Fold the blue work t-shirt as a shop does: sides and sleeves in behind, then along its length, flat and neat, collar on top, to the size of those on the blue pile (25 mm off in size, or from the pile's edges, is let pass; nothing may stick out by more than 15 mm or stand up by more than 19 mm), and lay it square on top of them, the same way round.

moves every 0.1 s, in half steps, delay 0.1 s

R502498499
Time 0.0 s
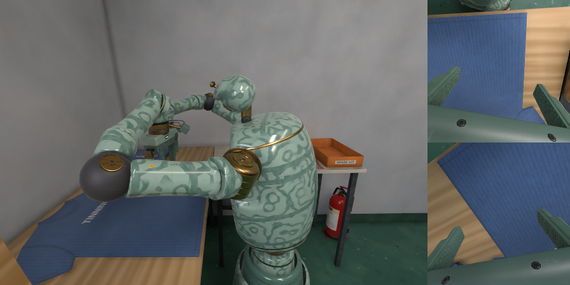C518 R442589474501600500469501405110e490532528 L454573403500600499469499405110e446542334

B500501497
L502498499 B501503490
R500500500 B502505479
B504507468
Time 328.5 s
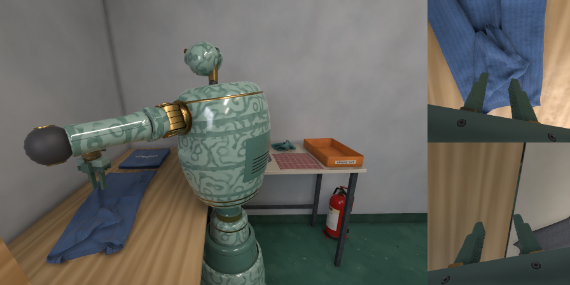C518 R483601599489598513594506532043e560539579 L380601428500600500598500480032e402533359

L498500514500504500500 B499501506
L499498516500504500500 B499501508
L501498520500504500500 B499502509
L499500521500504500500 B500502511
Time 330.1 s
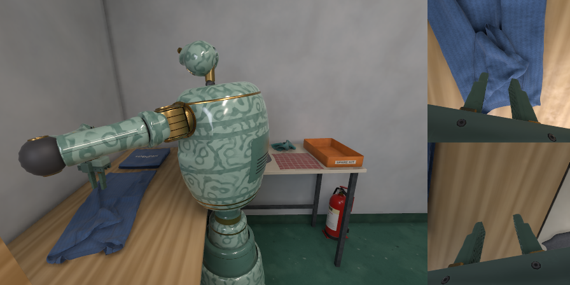C518 R457601589487598512588506547043e538539582 L379601428500600500598500479032e398539357

L499498547502510499500 B499504523
L498500550500510500500 B499504523
L497500553500510500500 B499504524
L497500553501510502500 B498505525
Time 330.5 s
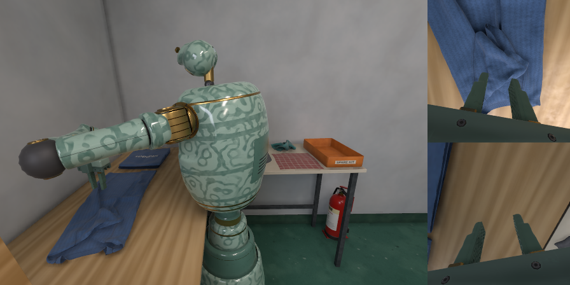C518 R447601584486598511585506553043e528539582 L379602428501600500598499479032e398541357

L497498553501510502500 B498505525
L497498553500510500500 B498505525
L498498555500510500500 B499504526
L499500556500510500500 B499504526
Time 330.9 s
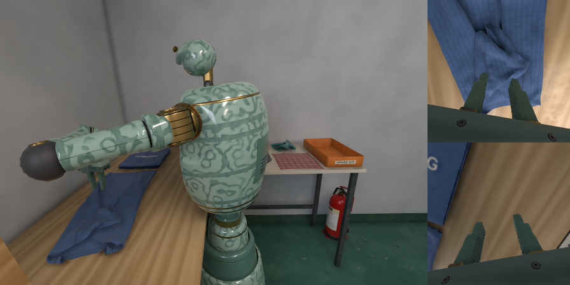C518 R437601577486598510581506559043e518539581 L379601428500600500598499479032e399542357

L496500555501510502500 B499505526
L496498555503510501500 B498505526
L498498555502510499500 B498505526
L499500556500512500500 B498504526
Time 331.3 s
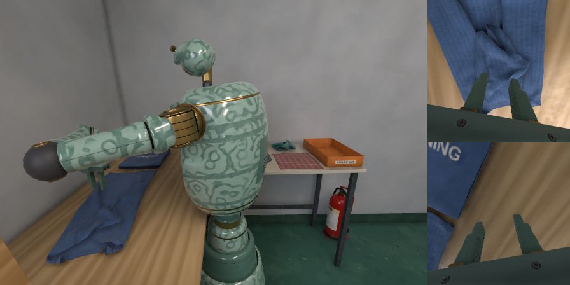C518 R427601569485598509576506565043e507539579 L379601428500600500598500480032e400542357

L499500556500512500500 B499504526
L498500555500510500500 B499504525
L497498553501510502500 B499505525
L497498553501510502500 B498505525
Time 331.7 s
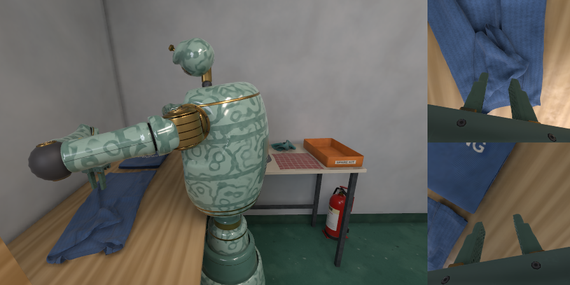C518 R417601561484598507571506570043e497539577 L379602428501600500598499479032e402543358

L498498550500510500500 B498505525
L498500550500508500500 B499504524
L498500550500508500500 B499504523
L498500550502510499500 B499504522
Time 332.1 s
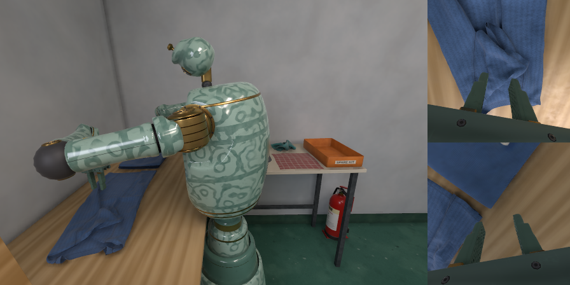C518 R409601552484598506566506575043e487539574 L379601428500600500598500480032e404542359

L499498547503510501500 B499504522
L499498543501508502500 B499504521
L496500542500508500500 B499504521
L498500541500508500500 B499503519
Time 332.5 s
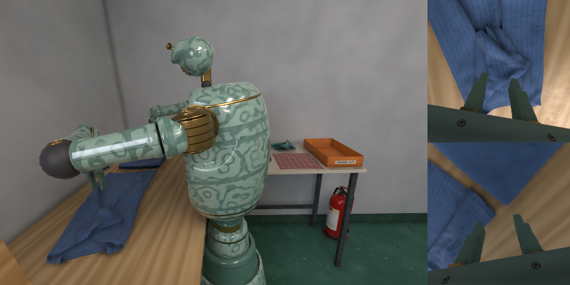C518 R402601544483598505561506579043e478539571 L379601428500600500598500479032e407542359

L499498538501508502500 B499503519
L499498538501506502500 B499503518
L498498537500506500500 B499503517
L498498532500506500500 B499503515
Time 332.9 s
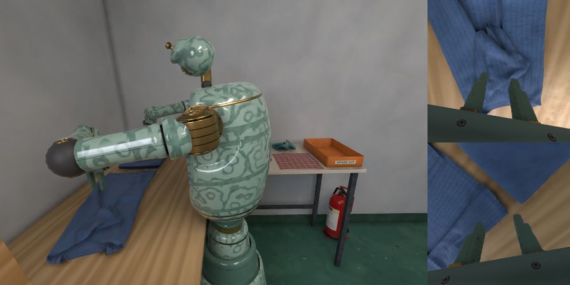C518 R396601537483598504556506582043e471539567 L379601428500600500598500480032e410542360

L499498530500506500500 B499503514
L500500527500506500500 B499502513
L500500527 B499502512
L500498522500504500500 B499502511
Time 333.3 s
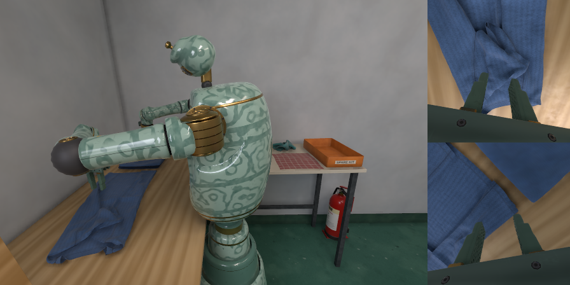C518 R392601531483598504553506585043e465539565 L379601428501600500598499479032e412542362

L499498521501504502500 B500502509
L499500516501504502500 B500501508
L501500515 B500501507
L501500511500502500500 B499501506
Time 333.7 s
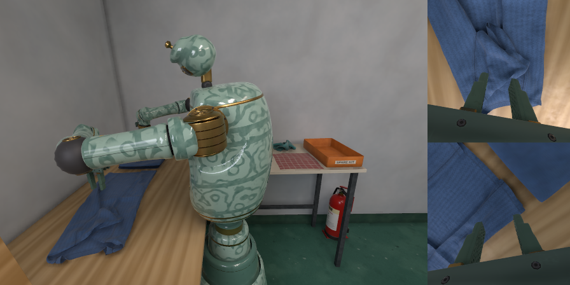C518 R390601527483598503551506586043e462539563 L379601428500600500598500479032e414541363

L500498509 B499501504
B500501503
L502498504
hold
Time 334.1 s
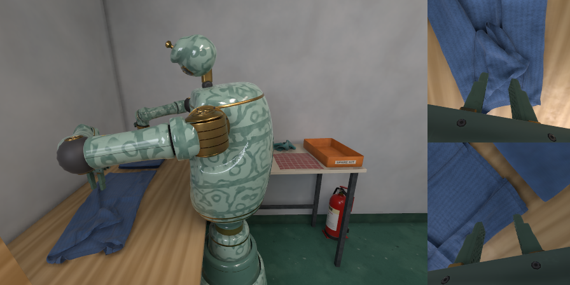C518 R389601526483598503550506587043e460539562 L380601427500600500598500480032e415541363

hold
hold
hold
L500500500
hold
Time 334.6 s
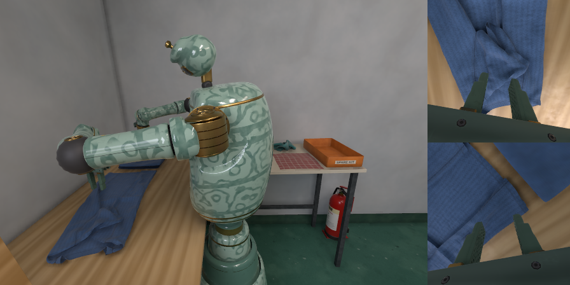C518 R389601526483598503550506587043e460539561 L380601428500600500598500480032e414541363

hold
hold
L510508497501504502503
L522518496501510502506
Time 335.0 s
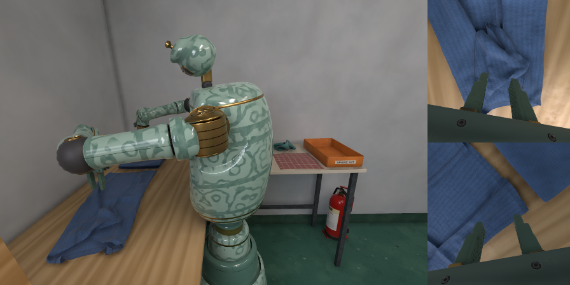C518 R389601526483598503550506587043e460539562 L379601428500600500598500480033e414541363

L538536492501518502500
L547548490502526504506
L550562489501530506500
L546568489501532506504
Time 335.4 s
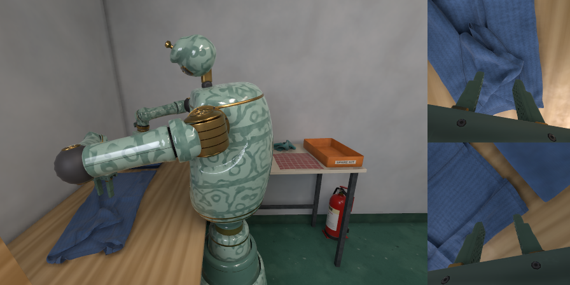C518 R389601526483598503550506587043e460539562 L387610426497600501594503465044e416545358

L538572490503532505500
L528574493502528504500
L519572493501516502500
L511568495
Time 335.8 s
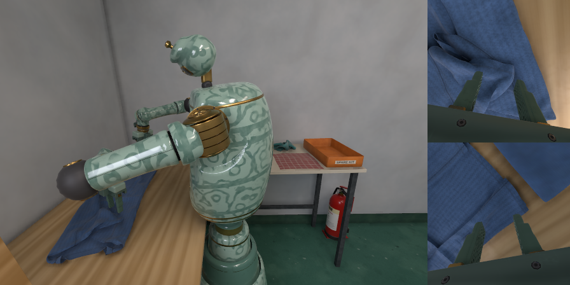C518 R389601526483598503550506587043e460539562 L394625424494600504584507447048e418553353

L505554497
L502536499500500500493
L502518499
L500506500
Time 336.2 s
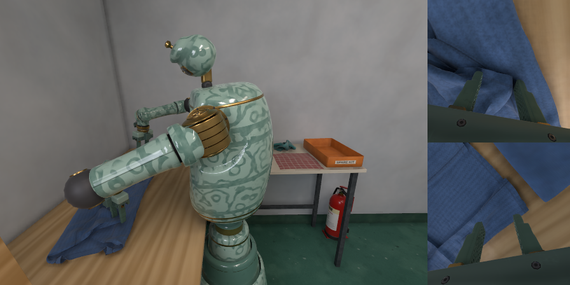C518 R389601526483598503550506587043e460539562 L395635424495600504584506446041e420560354

hold
hold
L500498500500500500490
L500498500500500500490
hold
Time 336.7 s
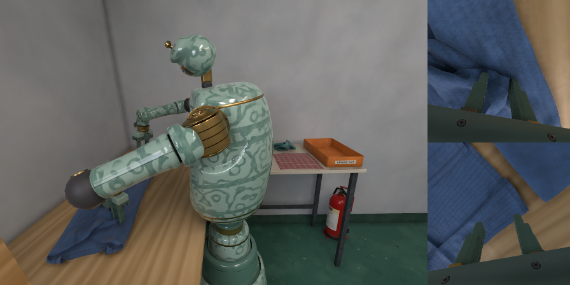C518 R389601526483598503550506587043e460539561 L395636424495600504584507446031e420560354

hold
L500500500501500502494
L498500501
hold
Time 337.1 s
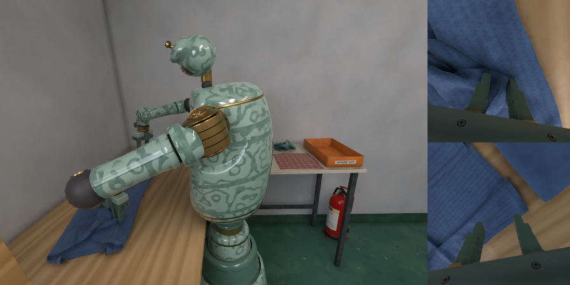C518 R389601526483598503550506587043e460539561 L395636424494600504584507446025e420560354

hold
hold
L500498500500500500493
hold
L498500501
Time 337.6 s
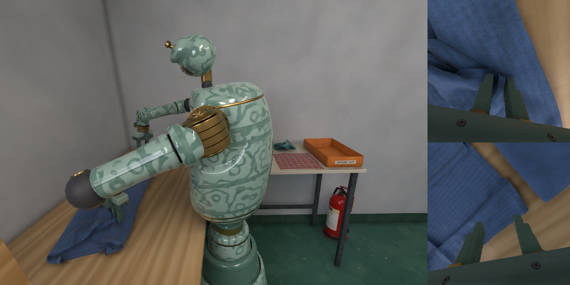C518 R389601526483598503550506587043e460539561 L395636424494600504584507446018e420560354

hold
L501500502500500500493
L501498502
L500498500
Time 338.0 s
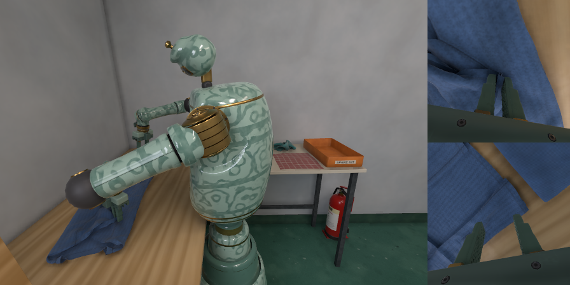C518 R389601526483598503550506587043e460539561 L395636424494600504584507446011e420560355

hold
L500500500500500500494
L498500501500500500494
hold
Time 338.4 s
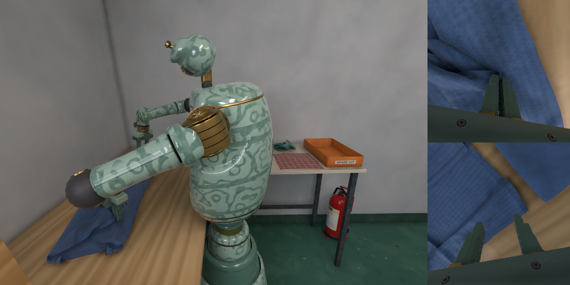C518 R389601526483598503550506587043e460539561 L394636424494600504584507446004e420560355

L498498501
hold
L498500501
hold
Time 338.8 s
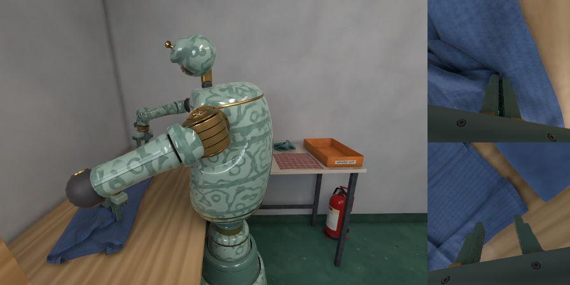C518 R389601526483598503550506587043e460539561 L394635425494600504584507446004e420560355

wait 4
L500496500
R502498495 L493488499e500500500
R502498490500498500500 L486478498501498502500
R503500483 L476464496502498504500
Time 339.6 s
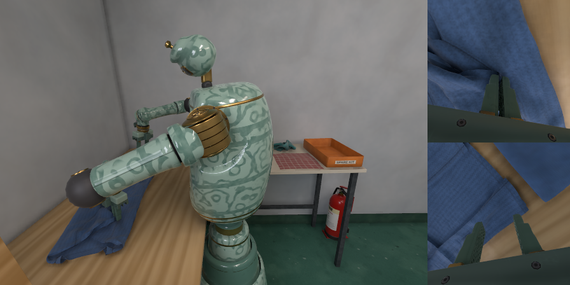C518 R389601525483598503550506587043e460539561 L393635425494600504584507446004e420560355

R503500474499496498500 L466450494503496505500
R506500462499496498500 L453438494504496507500
R507498450499494498500 L441430493504496509500
R507500443499494498500 L436428492504496509500
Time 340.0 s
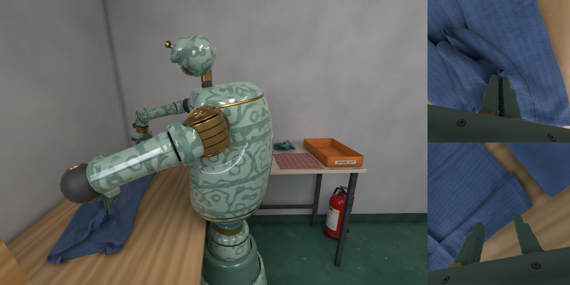C518 R389601520484599502548506588043e458539560 L386625424490599506585511448004e419555354

R507500438497494499497 L432428489504494509500
R509502433496494500497 L429430488505492511500
R511504428495492498500 L425430488505492515500
R513506418492492497500 L420432488506492517500
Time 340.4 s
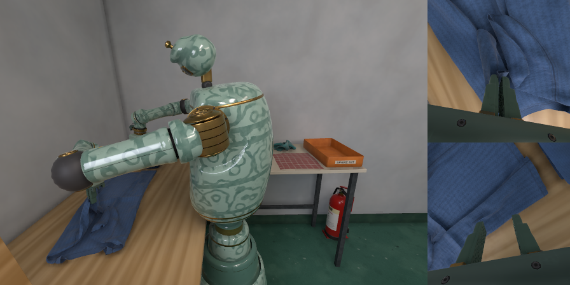C518 R391601508484599500544507590040e452541557 L372611422484598508586518452004e417547354

R513506409492490497500 L419436484508490516500
R509508406493490499500 L421446485507490514500
R506508403493492499500 L426456485505490515500
R502510405493492499500 L431470487505492515500
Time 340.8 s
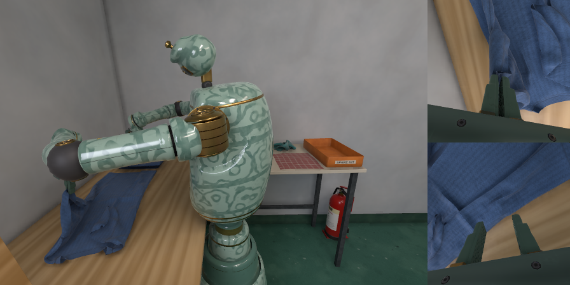C518 R393603489486599494538511592040e444543551 L355598419473595512586530459004e416541355

R500510406494492501500 L436478487504492513500
R498510405495492503500 L441484489504494512500
R498510405496492504500e452508439 L445488492502494513500
R498510414497492504500 L454492494502494513500
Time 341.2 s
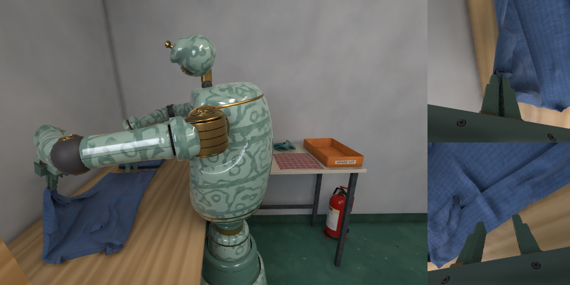C518 R393605469486598489533515593040e433546540 L341593417464592513585538465004e415539359

R499508429497494504500 L463494494503494510500
R501506448496496502500 L475496495
R501504466 L486498498500498504500
R500500482498498501500
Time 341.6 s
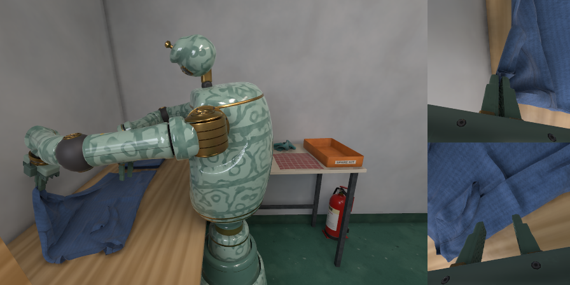C518 R393607454485598487528517594040e426548530 L333592416458590513584544469004e414540364

L500500500
R502498499 L500498500501500502500
L500498500
hold
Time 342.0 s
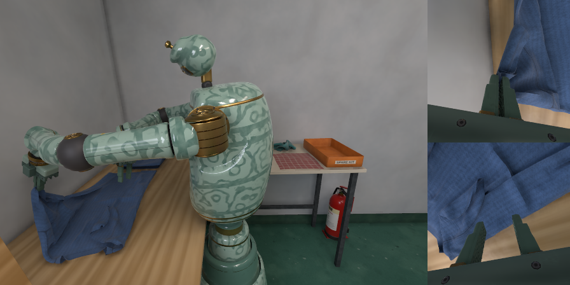C518 R393607452485598486527518594040e425548528 L332592416456589513584545469004e414540364

hold
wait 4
R500500496500504500500
R498500492499510498500
R495500485497516499500
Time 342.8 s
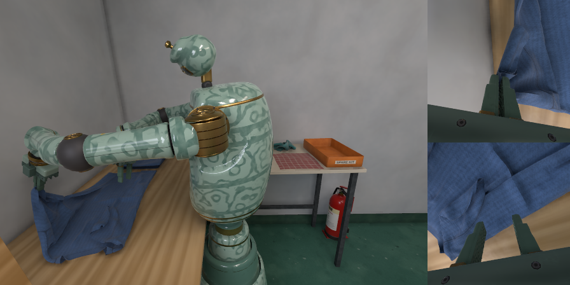C518 R393608451485598486529518594040e425548528 L332592416456589513584546469004e414540364

R492500479496522497500
R493502472496530496500
R491504469496536496497
R491506464496538496500
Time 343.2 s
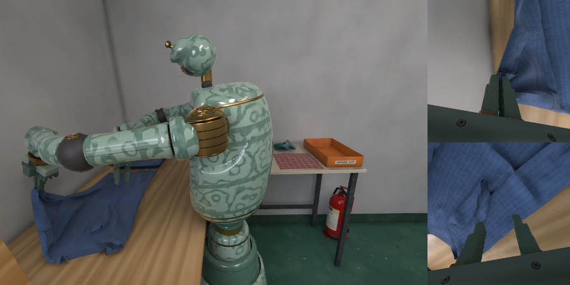C518 R391608447485598486546519586040e423548524 L332592416456589513584546469004e414540364

R489508465496538496500
R492510466496538496500
R492512466494536496500
R492512466494536496500
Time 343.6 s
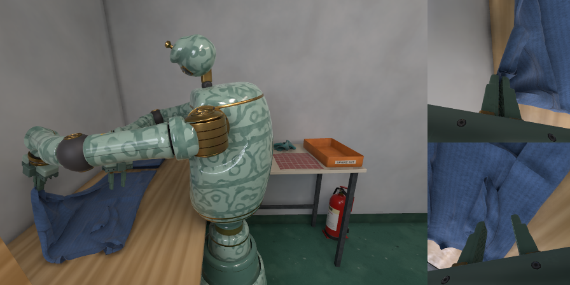C518 R389610439485598487569519570037e420549516 L332592416456589513584546469004e414540364

R492514466494538496500
R492514466496538496500
R492516466496536496500
R492516466496536496500
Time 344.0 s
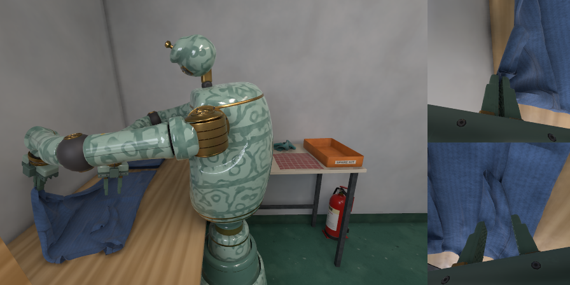C518 R387613432485598488586519548037e418550508 L332592416456589513584546469004e414540364

R494518465494538496497
R494520461494538496500
R493522459496536496500
R493524459496536496500
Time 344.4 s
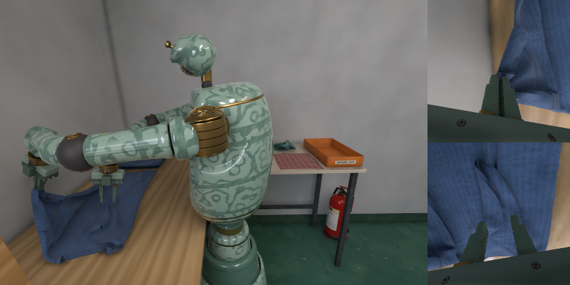C518 R385618425485598489596517522034e417552500 L332592416456589513584546469004e414540364

R493530459496538496500
R494536465494538496500
R494542474494534496500
R497548486496522497500
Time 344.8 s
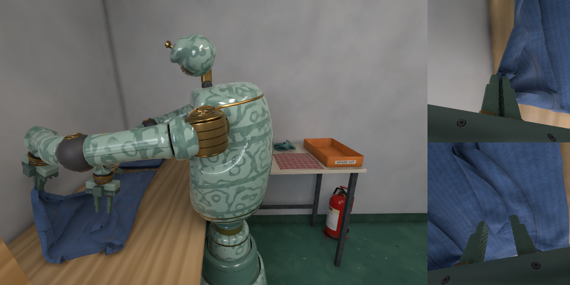C518 R383625417486598489599514495034e417556490 L332592415456589513584546469004e414540364

R499550494499510498500
R500542500
R498530501498500501494
R500514500
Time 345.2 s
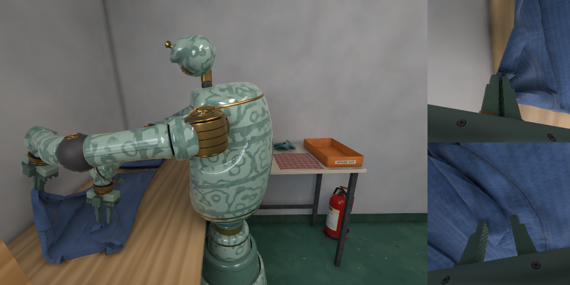C518 R383634416487599490599512488034e419561485 L332592416456589513584546469004e414540364

R498504501500500500494
hold
R499498498
hold
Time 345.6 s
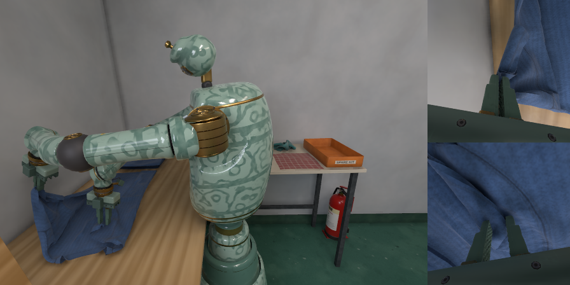C518 R383636416487599489599512488022e420563485 L332592416456589513584546469004e414540364

R498498501501500502494
hold
hold
hold
R500498500500500500495
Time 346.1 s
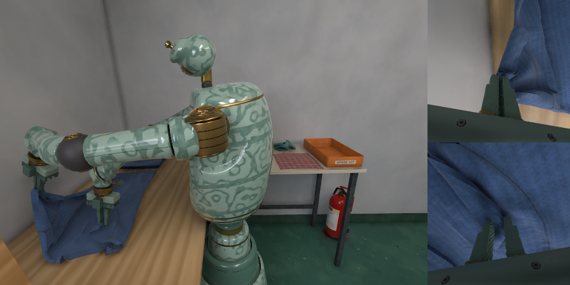C518 R382636415486599490598513488016e420562485 L332592416456589513584546469004e414540364

R498498501
R497500499498500501494
R497500499498500501494
hold
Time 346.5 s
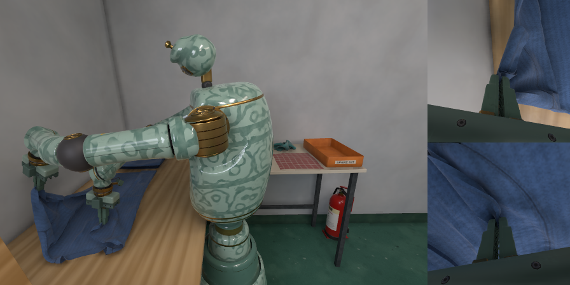C518 R382635415486598489598513488004e420562485 L332592416456589513584546469004e414540364

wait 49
R498500501
hold
hold
hold
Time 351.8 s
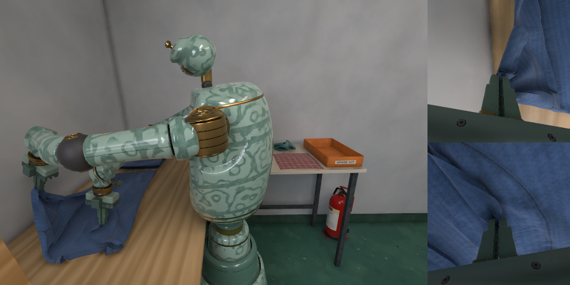C518 R381636416486598489598513488004e420563485 L332592416456589513584546469004e414540364

R500488500
R498474501497500504500
R489458501495500509500
R481452503495500512500
R466462503492500515500
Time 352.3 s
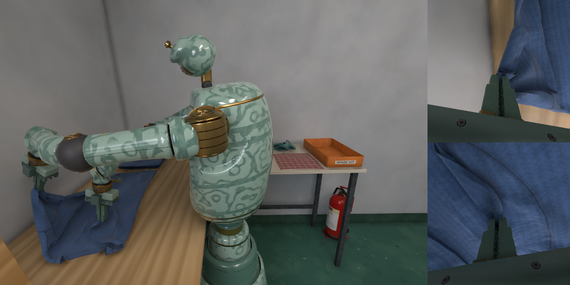C518 R380631416483598487598515488004e419560487 L332592416456589513584546469004e414540364

R453478503490500516500
R445494505490500516500
R443504506491502518500
R449518505492502515500
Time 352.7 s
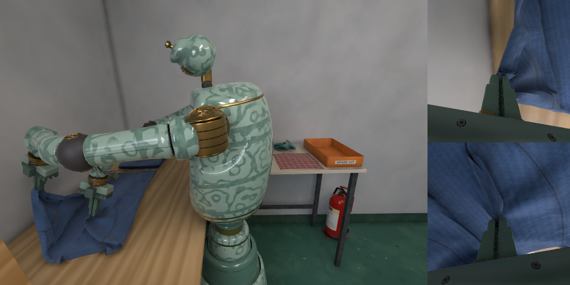C518 R371626416473594481596525486004e418559490 L332592416456589513584546469004e414540364

R457530503493500512500
R471534501494500510500
R483526502496500506500
R494514501497500504500
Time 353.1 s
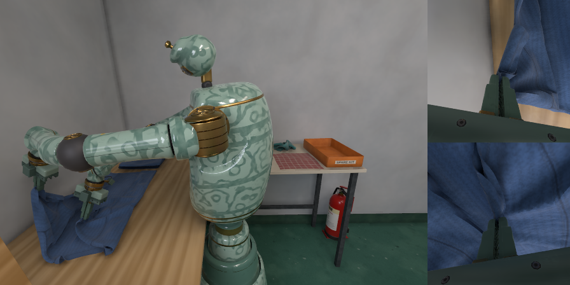C518 R362631417465591477593532484004e420563489 L332592416456589513584546469004e414540364

R498504501
hold
hold
hold
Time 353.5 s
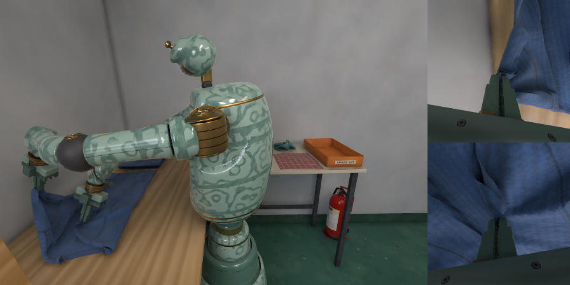C518 R361633417463590476593534484004e421564489 L332592416456589513584546469004e414540364

R507490496502498499500
R514478493504498498500
R524462490504498496500
R537452489507496492500
R551444490509494491500e487462509
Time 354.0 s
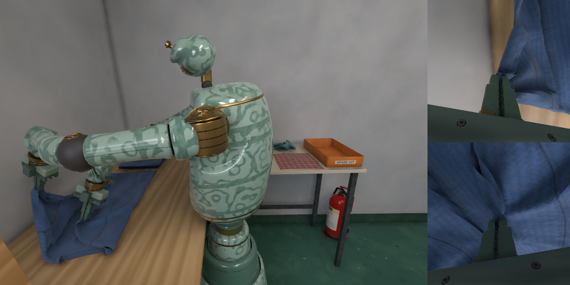C518 R364629416465591477594532486004e420562489 L332592416456589513584546469004e414540364

R564444493510492488500e486458512
R575448499509492487500
R584454503509492487500
R589460509508492485500
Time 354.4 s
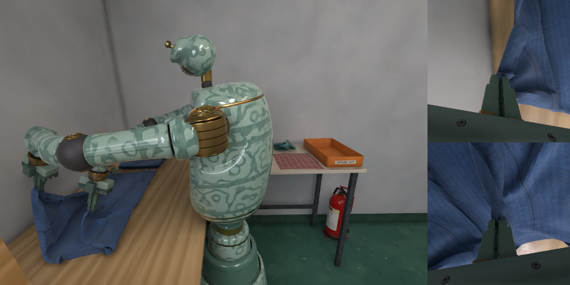C518 R376618415473594481596526492004e417555492 L332592416456589513584546469004e414540364

R593468512508492485500
R596480513506492486500
R595490511506494486500
R595498511506494486500
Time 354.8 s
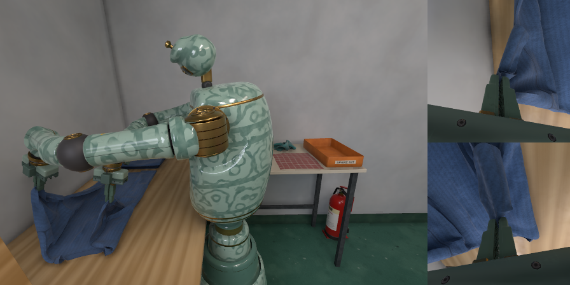C518 R394611417482597485598518499004e416549497 L332592416456589513584546469004e414540364

R594504509506494486500
R585506509507494488500
R572506507506494490500
R554506505505496491500
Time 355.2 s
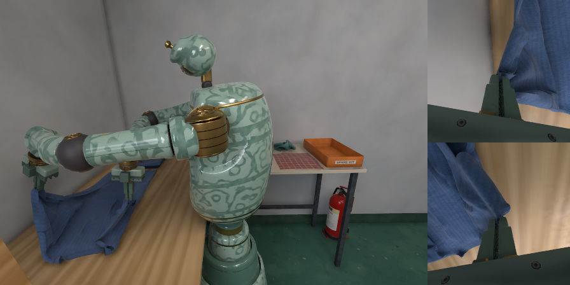C518 R413611419492599488600509503004e416548498 L332592416456589513584546469004e414540364

R536506505
R517504503
R507500501
hold
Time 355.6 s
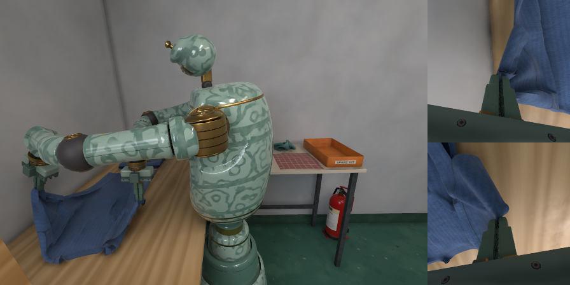C518 R421612420495599490600505505004e416548497 L332592416456589513584546469004e414540364

hold
R500500500
hold
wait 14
R505486502500498500500
